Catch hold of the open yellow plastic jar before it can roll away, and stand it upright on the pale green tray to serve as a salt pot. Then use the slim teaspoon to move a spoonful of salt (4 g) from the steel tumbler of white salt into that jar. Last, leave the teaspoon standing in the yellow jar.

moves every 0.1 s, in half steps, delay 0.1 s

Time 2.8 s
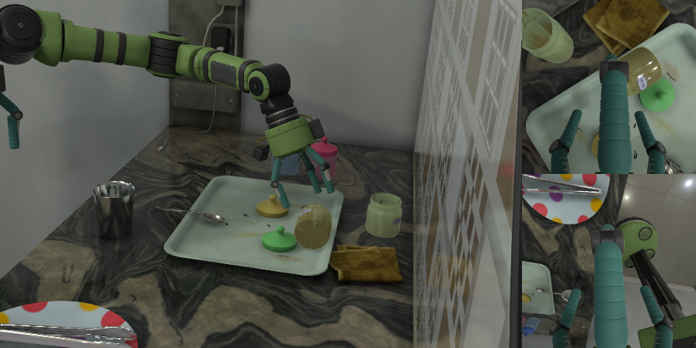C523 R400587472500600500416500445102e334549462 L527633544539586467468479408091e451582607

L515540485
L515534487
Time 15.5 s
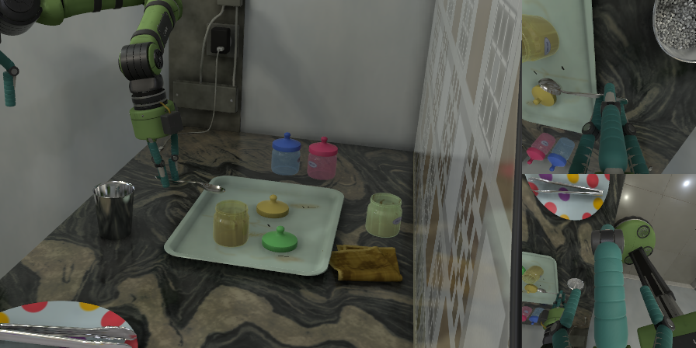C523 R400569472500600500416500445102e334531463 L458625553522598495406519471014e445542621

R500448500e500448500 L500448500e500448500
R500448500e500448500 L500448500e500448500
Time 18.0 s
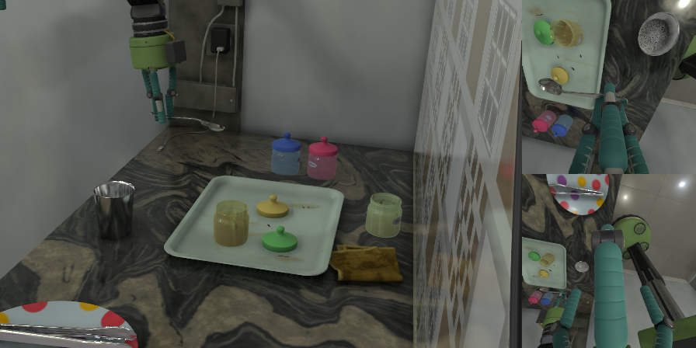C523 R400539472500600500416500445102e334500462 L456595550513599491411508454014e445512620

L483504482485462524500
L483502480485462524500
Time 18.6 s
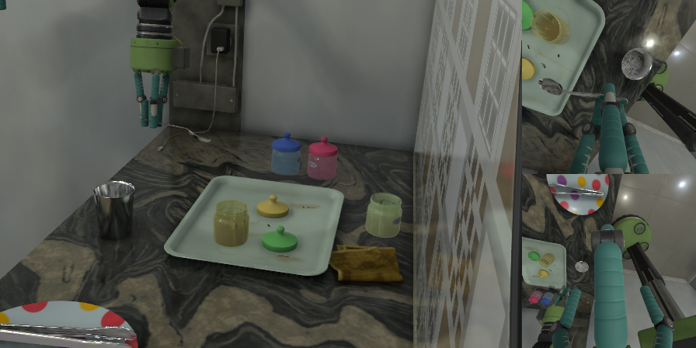C523 R400539472500600500416500445102e334500462 L451596545498598479434483427014e445512620

L475502469486462522500
L474504466483462523500
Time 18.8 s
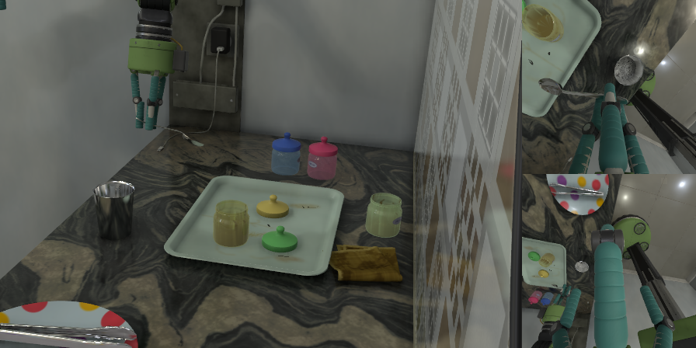C523 R400539472500600500416500445102e334500462 L449597542493596473447474420014e445513620

L472504464483462523500
L471504462485464524500
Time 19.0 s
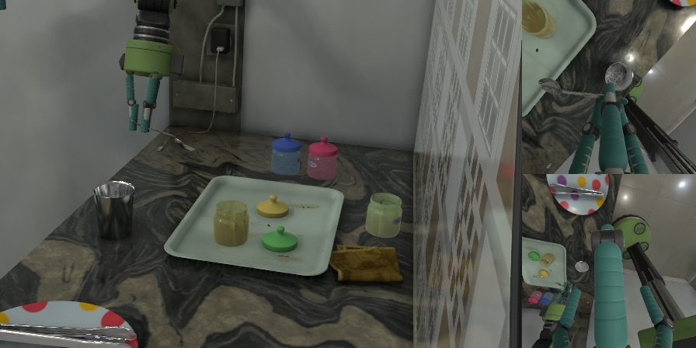C523 R400539472500600500416500445102e334500462 L447597539490594469455468416014e445513620

L469502459486464522500
L468502457486464522500
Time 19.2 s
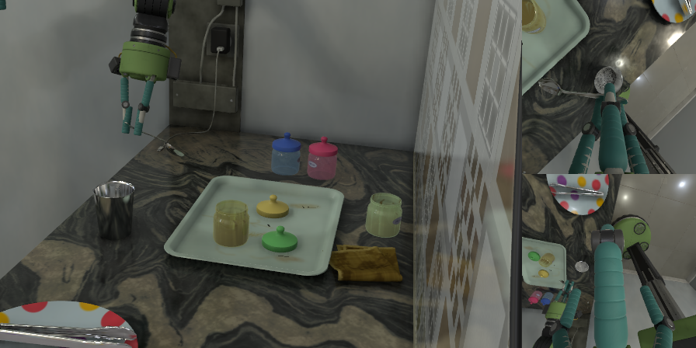C523 R400539472500600500416500445102e334500462 L444597536487592463468461414014e446514620

L466502455484462521500
L464504454483462523500
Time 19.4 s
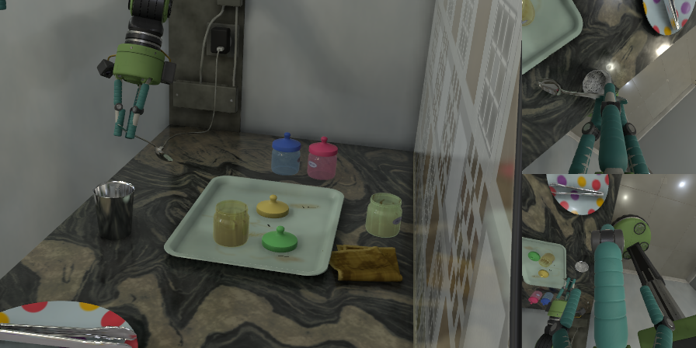C523 R400539472500600500416500445102e334500462 L442598532486589458480456413014e446515619

L462504454485462524500
L462504452485464524500
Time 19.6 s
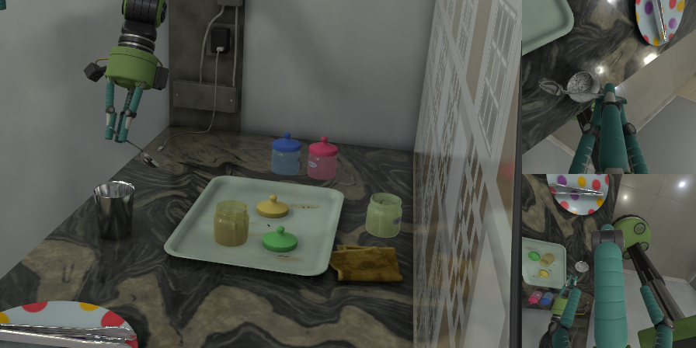C523 R400539472500600500416500445102e334500462 L437598527485585450498449414014e447518618

L462502452486464522500
L464502452486462522500
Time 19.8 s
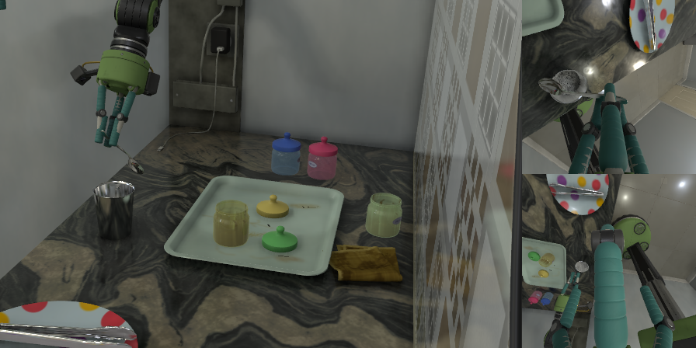C523 R400539472500600500416500445102e334500462 L435598524485583446507447416014e447520618

L470500457486466520500
L481500474
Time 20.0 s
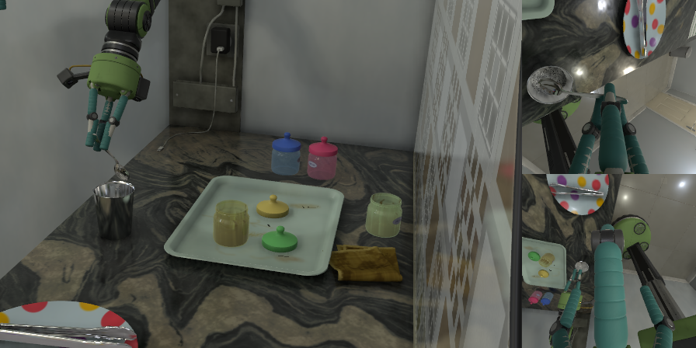C523 R400539472500600500416500445102e334500462 L431598518487579440523443421014e448524616

hold
L498500500500498502500
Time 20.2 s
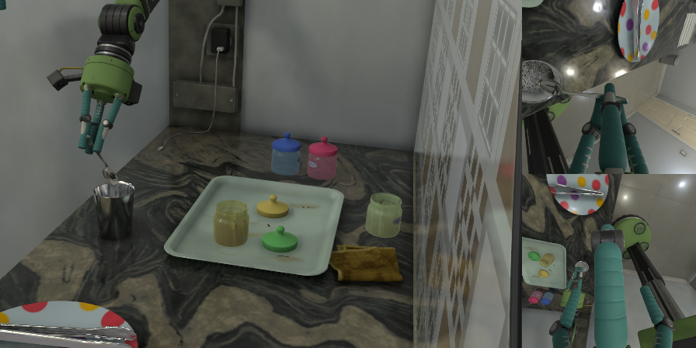C523 R400539472500600500416500445102e334500462 L430599517487577438527442423014e448525616

L500500500
hold
L500510500
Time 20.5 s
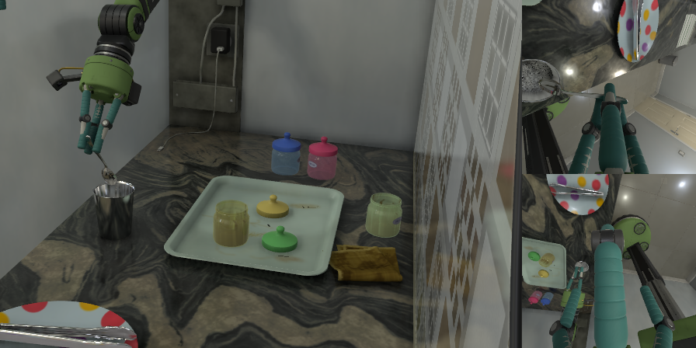C523 R400539472500600500416500445102e334500462 L430599517487577438528443423014e448526615

L502538502
L501564504
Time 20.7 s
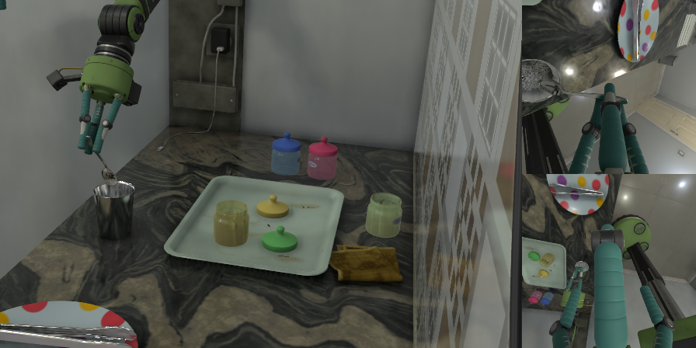C523 R400539472500600500416500445102e334500462 L430599517487577438528443423014e448527615

L502572509498498500500
L504568511
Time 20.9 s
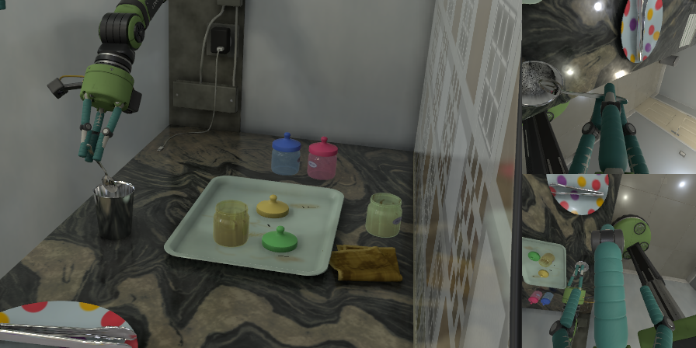C523 R400539472500600500416500445102e334500462 L430606517487577438528443423014e448531614

L506560513
L504552513504500499500
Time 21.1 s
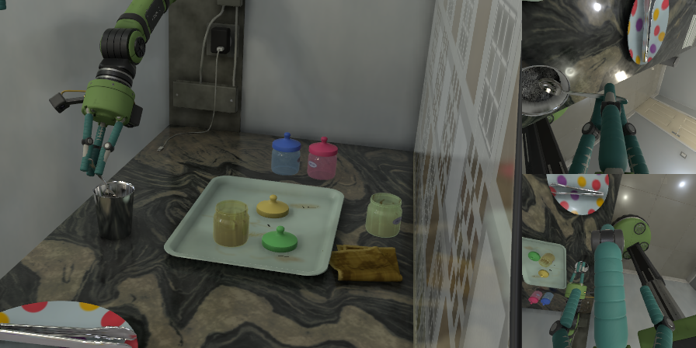C523 R400539472500600500416500445102e334500462 L431612518487577437528442424014e448533614

L504542513513500496500
L503526507520500494500
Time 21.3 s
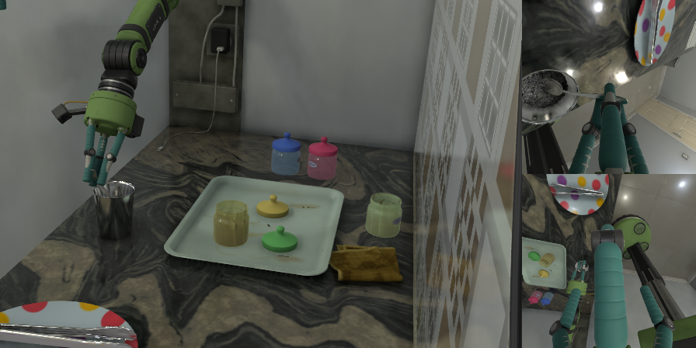C523 R400539472500600500416500445102e334500462 L431616520488578438528443423014e447535613

L500508498528500491500
L498490491530500492500
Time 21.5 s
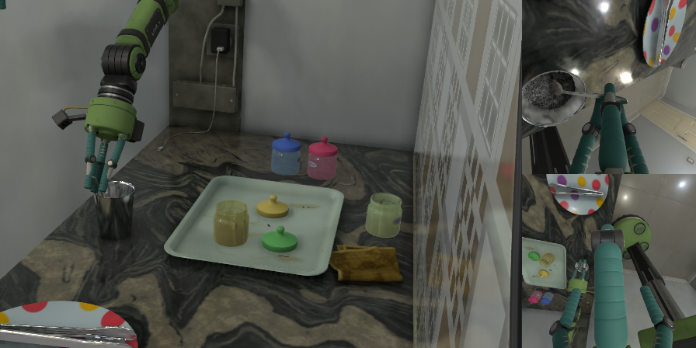C523 R400539472500600500416500445102e334500462 L431618520489582443527447419014e447537612

L498476491526500493500
L497470493517500495500
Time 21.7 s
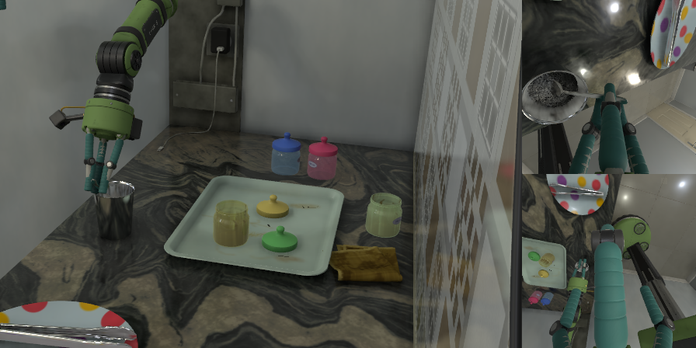C523 R400539472500600500416500445102e334500462 L431618520491586449526453416014e448538610

L499470496511500498500
L497474495509500498500
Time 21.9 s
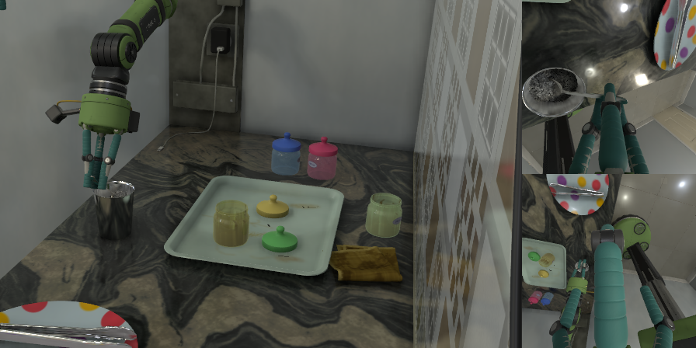C523 R400539472500600500416500445102e334500462 L431615519493589456525459413014e448539608

L497484493511500496500
L496496491518500493500
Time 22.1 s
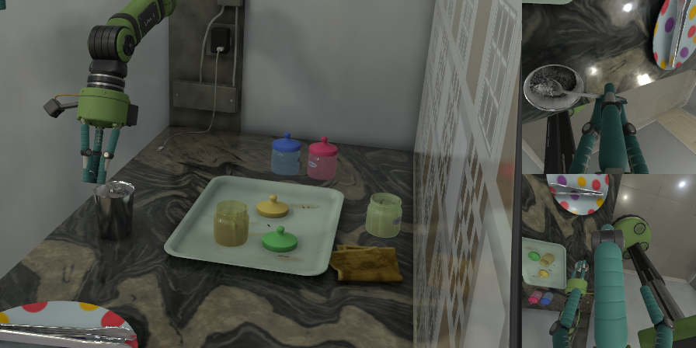C523 R400539472500600500416500445102e334500462 L431613519493590457525460412014e449539608

L497510485526500493500
L495518483532500490500
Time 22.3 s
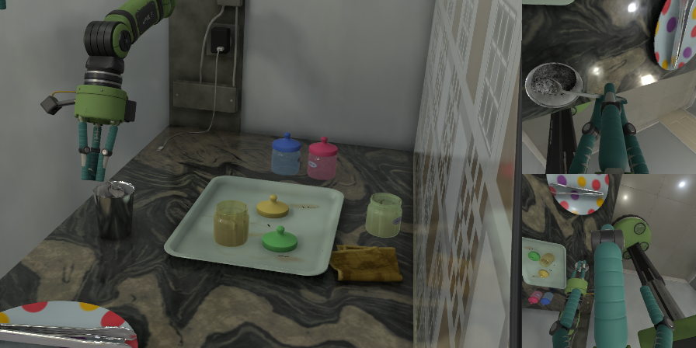C523 R400538473500600500416500445102e334500462 L430612518495592461524464410014e449541606

L495522483536500491500
L495522483537500489500
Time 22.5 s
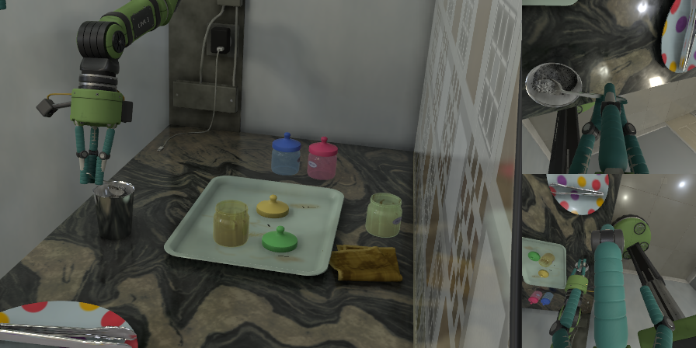C523 R400539472500600500416500445102e334500462 L430614517497595470524472407014e449546600

L495522483537500489500
L495522485537500489500
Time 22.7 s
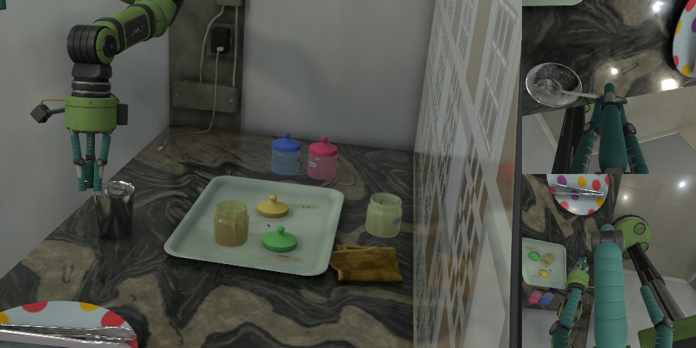C523 R400539472500600500416500445102e334500462 L430616515501599484523484404014e448553589

L496520487537500489500
L498518489537500489500
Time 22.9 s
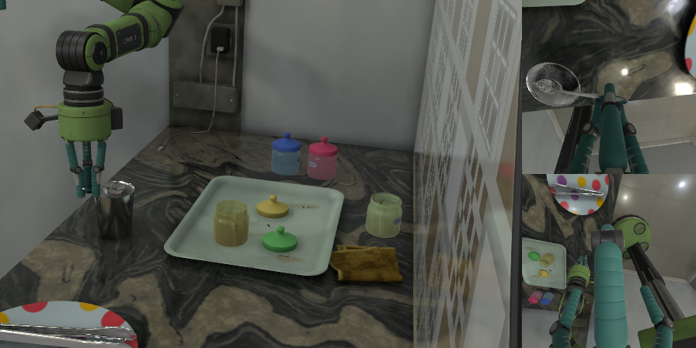C523 R400539472500600500416500445102e334500462 L429618514503600492522492403014e447554585

L498516491535500486500
L497516495535500488500
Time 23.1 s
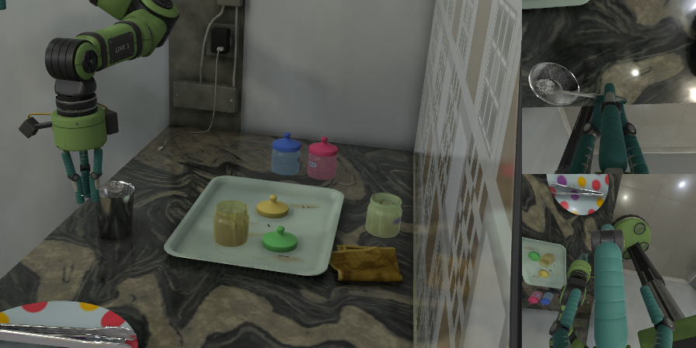C523 R400539472500600500416500445102e334500462 L429619513506600504522502403014e446557577

L497516495537500489500
L499516496537500489500e478508422
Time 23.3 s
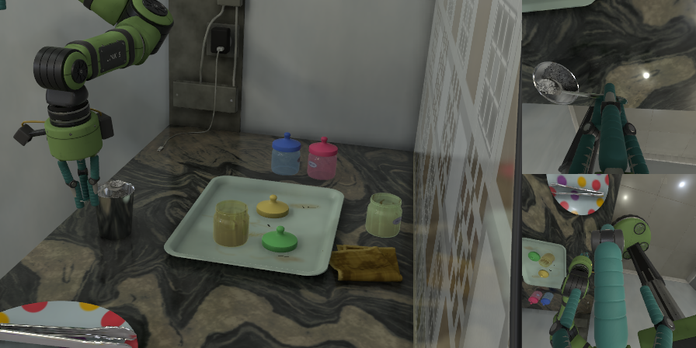C523 R400539472500600500416500445102e334500462 L429621512511598517523515404014e443560567

L499514496537502489500e479498421
L499512496531500490500e483492431
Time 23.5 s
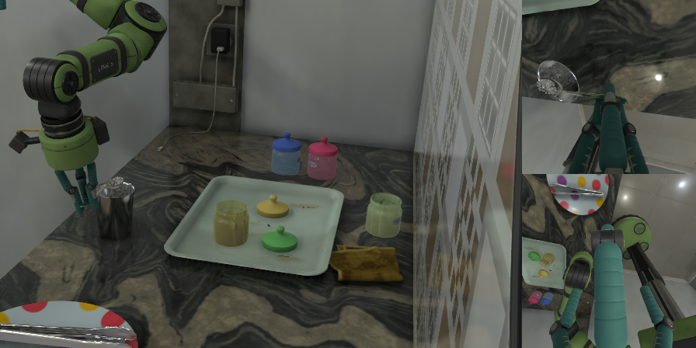C523 R400539472500600500416500445102e334501462 L428623512514595529523525406014e441560560

L498506498520500494500
hold
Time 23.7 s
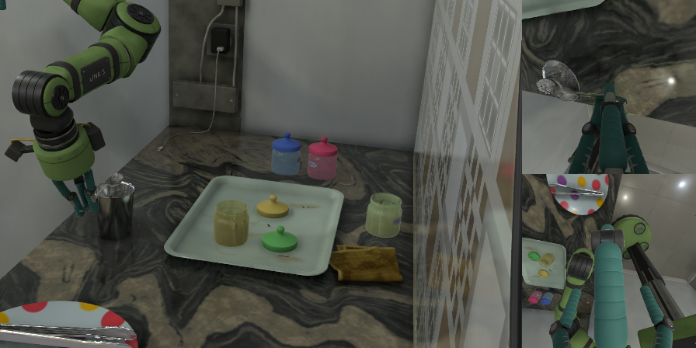C523 R400539472500600500416500445102e334501462 L428624511516592536524532408014e440559557

hold
hold
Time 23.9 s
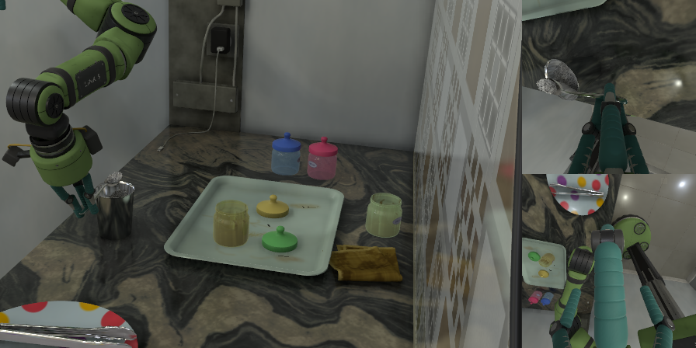C523 R400539472500600500416500445102e334501462 L428624511518590539524535409014e439559554

hold
hold
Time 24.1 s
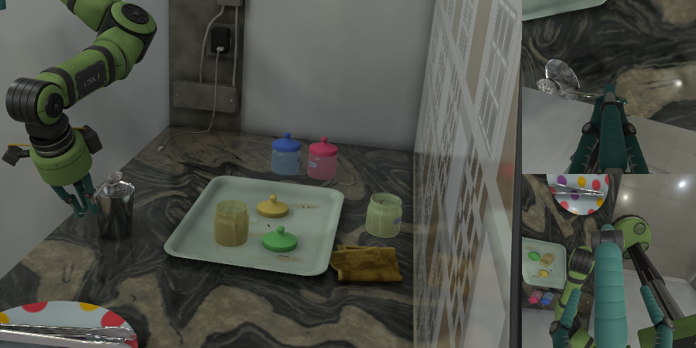C523 R400538473500600500416500445102e334501462 L428624511518590539524535409014e439559554

hold
L518498499500506500500e510486500
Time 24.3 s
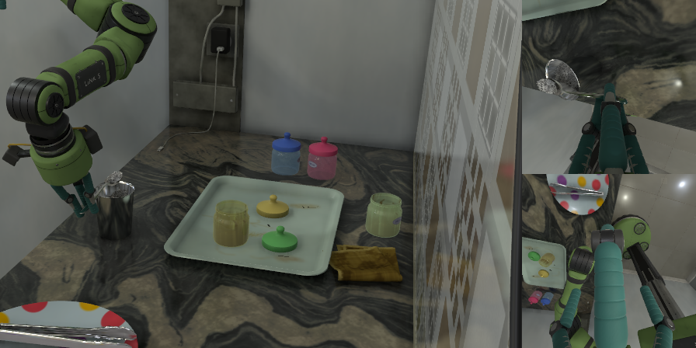C523 R400539472500600500416500445102e334501462 L428624511518590539524535409014e439559554

L539496499500510500500e518472501
L569494501500518500500e525464507
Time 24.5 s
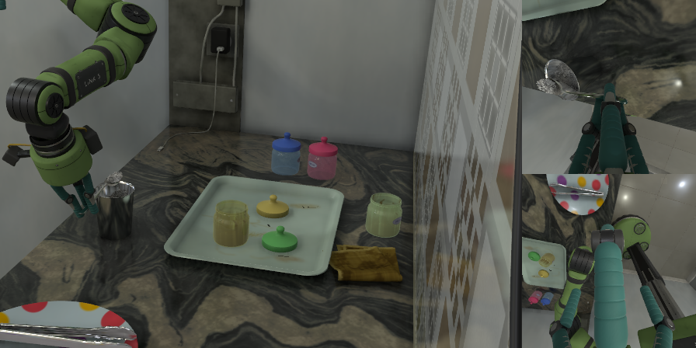C523 R400539472500600500416500445102e334501462 L429624511518590539523535409014e440559554

L587496501500522500500
L599498503500526500500
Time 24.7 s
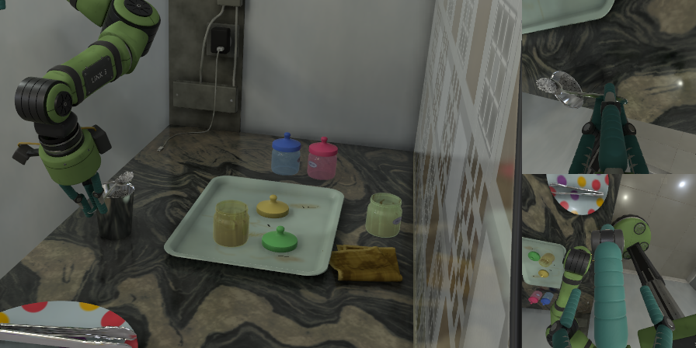C523 R400538472500600500416500445102e334501462 L436623511520590538518535408014e443554555

L601500503500528500500
L601504503500528500500
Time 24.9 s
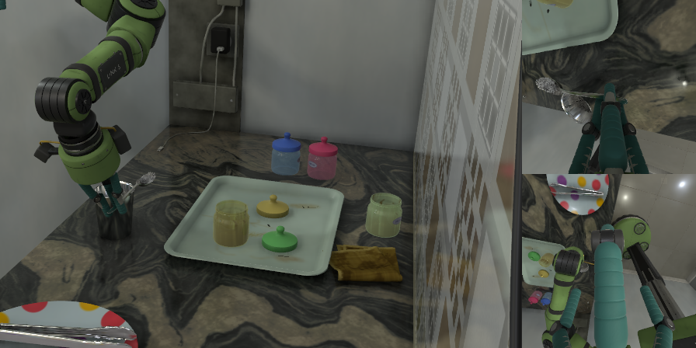C523 R400539472500600500416500445102e334501462 L445623511523590536510535407014e445552557

L601510503500528500500
L601516505498526498500
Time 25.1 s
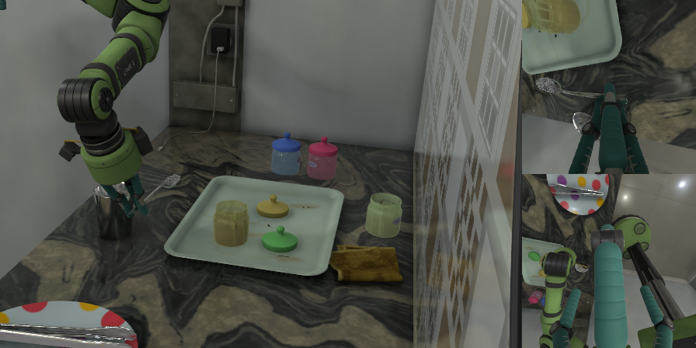C523 R400539472500600500416500445102e334501462 L454624512526590534502535406014e446551559

L597518504498526498500
L583516504498522498500
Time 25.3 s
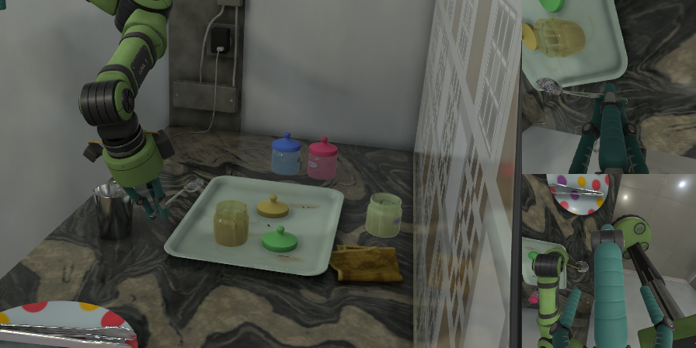C523 R400539472500600500416500445102e334501462 L461625512528590533496535406014e447550560

L562512504500518500500
L536506503
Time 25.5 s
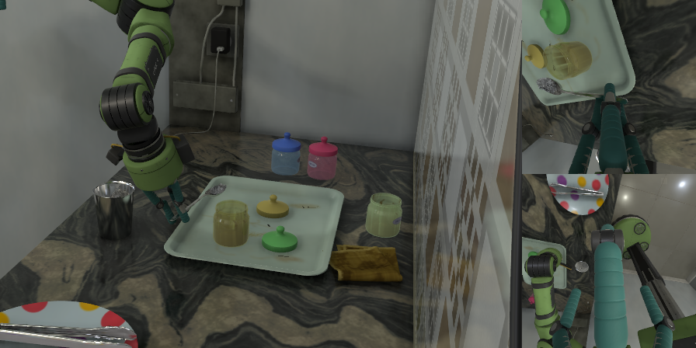C523 R400539472500600500416500445102e334501462 L469626513530590530489535407014e447550560

L516502501
hold
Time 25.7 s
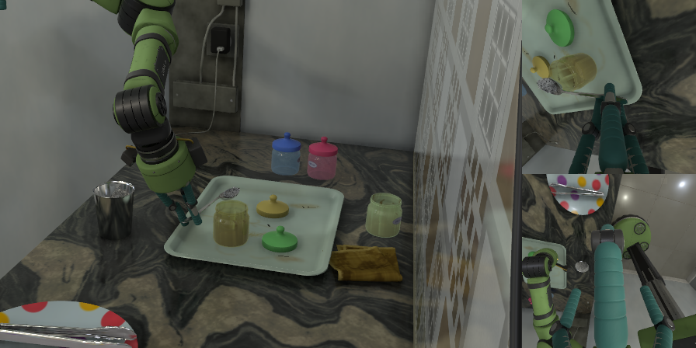C523 R400539472500600500416500445102e334501462 L473627513531590529485535407014e447549561

hold
hold
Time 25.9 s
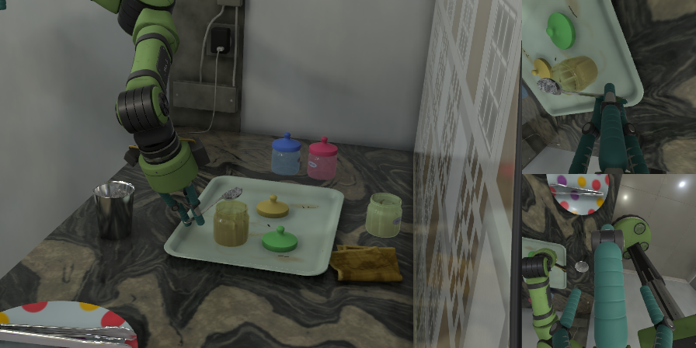C523 R400539472500600500416500445102e334501462 L474627513532590529485535407014e447549561

L498494500490500508500
L498488500478500518500
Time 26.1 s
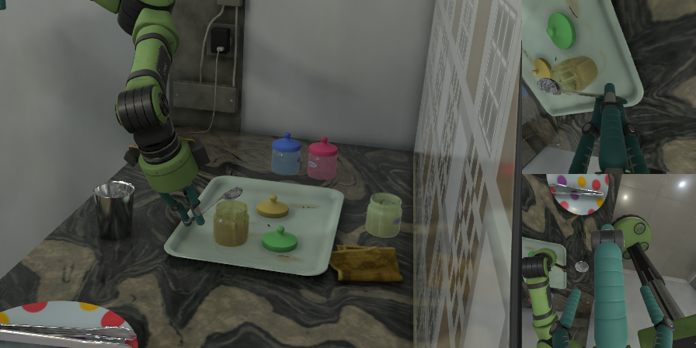C523 R400539472500600500416500445102e334501462 L474627513532590529485534407014e447549561

L500484500471500525500
L500482502468500526500
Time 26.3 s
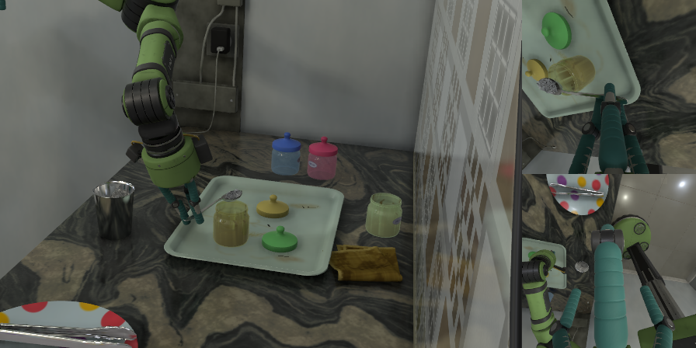C523 R400539472500600500416500445102e334501462 L473626513526594522483527405014e449549564

L500482502470500527500
L502482500470500527500
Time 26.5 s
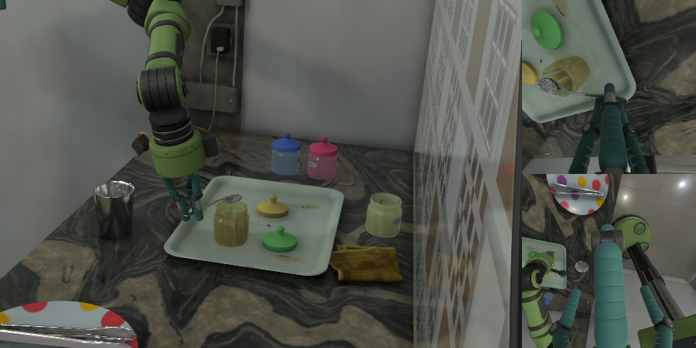C523 R400539472500600500416500445102e334501462 L473625513518598512481516403014e450547570

L502482500468500526500
L506484503468500526500
